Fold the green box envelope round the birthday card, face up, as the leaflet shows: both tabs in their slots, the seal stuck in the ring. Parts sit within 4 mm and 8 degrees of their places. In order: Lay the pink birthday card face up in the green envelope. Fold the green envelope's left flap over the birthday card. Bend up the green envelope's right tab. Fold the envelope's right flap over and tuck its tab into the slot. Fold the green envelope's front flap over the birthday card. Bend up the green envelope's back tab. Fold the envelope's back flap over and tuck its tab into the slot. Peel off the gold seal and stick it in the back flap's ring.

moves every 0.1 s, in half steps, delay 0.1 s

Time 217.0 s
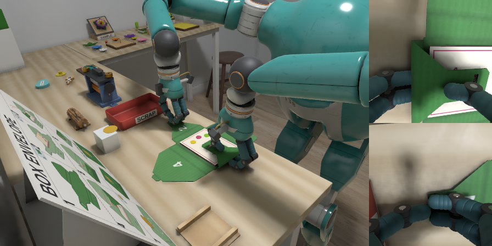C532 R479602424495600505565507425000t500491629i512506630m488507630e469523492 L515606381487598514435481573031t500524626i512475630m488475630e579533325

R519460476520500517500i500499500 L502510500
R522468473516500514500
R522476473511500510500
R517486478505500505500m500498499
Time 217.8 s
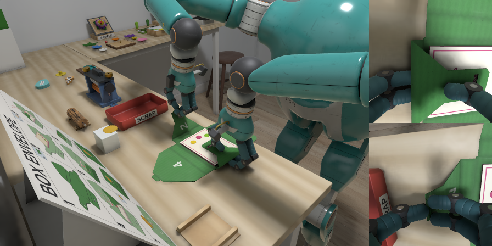C532 R484593419484597519564525427000t500489629i512505630m488507631e470518476 L515606381487598514435481573031t500524626i512475630m488475630e579533325

Rt500498500i500503500m500502500
Rt500497500i500504500m500504500
Rt500495500i500508500m500507500
Rt500496500i500508501m500507500
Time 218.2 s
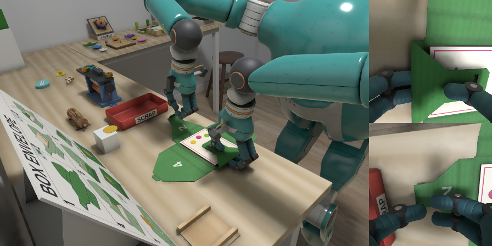C532 R484594418484597518564524427005t500486630i512508630m488509631e470518476 L515606381487598514435481573031t500524626i512475630m488476630e579533325

R500500500
Rm500503500
Ri500502500
R498502502498500498500t500497500i500504500m500503500
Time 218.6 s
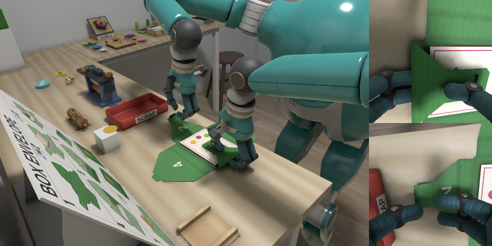C532 R484594418484597518564524427015t500483630i512515631m488515631e470518476 L515606381487598514435481573031t500524626i512475630m488476630e579533325

R486512514489500490500t500495500i500506500m500506500
R476522527478500481500
R479528523473500476500
R488532513473500476500
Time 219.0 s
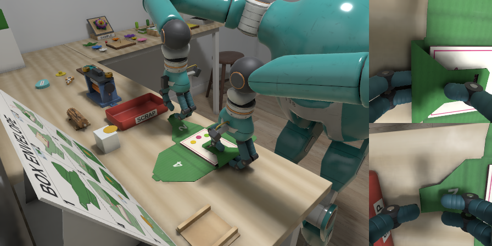C532 R481597422494600507565510425025t500479629i512520631m488520631e469521486 L515606381487598514435481573031t500524626i512475630m488476630e579533325

R493532507473500476500
R493532507473500474500
R495526505473500476500
R498520500476500481500
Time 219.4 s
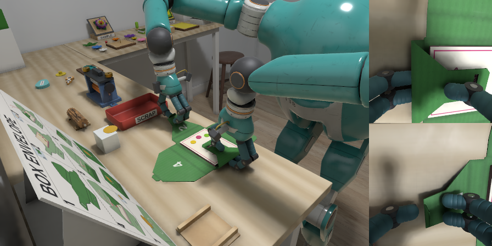C532 R480604423512598487564482426026t500478630i512521631m488521631e471526501 L515606381487598514435481573031t500524626i512475630m488476630e579533325

R500510498485500488500
hold
hold
hold
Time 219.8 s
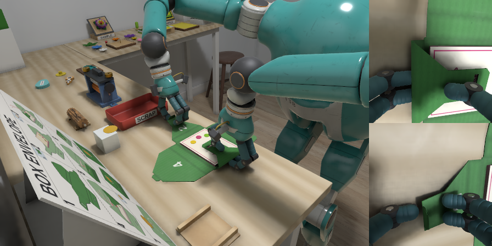C532 R481605423520596478563471428026t500478630i512521631m488521631e472528506 L515606381487598514435481573031t500524626i512475630m488476630e579533325

R503498494496500497500
R508496487493502495500
R512496483491502495500
R515496482491500493500
